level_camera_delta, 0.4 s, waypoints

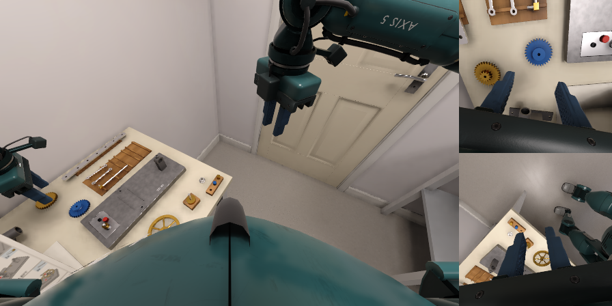R 94 250 289, -1 100 -1, 47 -1 -88, 28. L -533 456 237, 1 100 0, 67 0 -74, 57. Base. Head 0 50. Camera 593, 0 77 64, 100 0 0

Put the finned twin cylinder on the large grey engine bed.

R500500500500500500500 L487495505500487500500
